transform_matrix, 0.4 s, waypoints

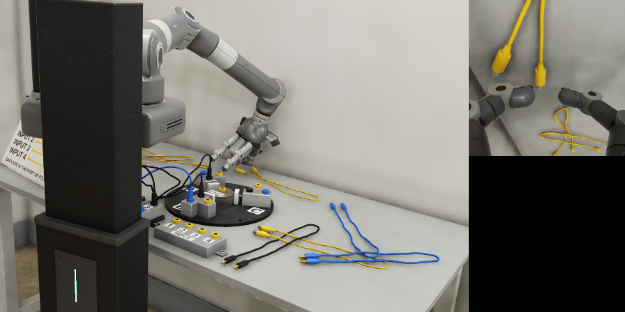R 687 -22 38, -4 34 -94, -96 25 13, 26, tips 0 -26 158, 30 125 157, 0 24 160, -30 125 157. Base. Camera -1023 -729 636, 88 38 -30, 41 -91 6
matrix: -0.279 -0.960 -0.039 0.687 -0.906 0.249 0.341 -0.022 -0.318 0.131 -0.939 0.038; gripper: 0.026; thumb: 0.000 -0.026 0.158; index: 0.030 0.125 0.157; middle: 0.000 0.024 0.160; ring: -0.030 0.125 0.157
base: 0.000 0.000 0.000

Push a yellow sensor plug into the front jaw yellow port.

matrix: -0.211 -0.975 -0.067 0.673 -0.925 0.177 0.337 -0.019 -0.316 0.133 -0.939 0.013; thumb: 0.000 -0.025 0.157; index: 0.030 0.124 0.157; ring: -0.030 0.125 0.156
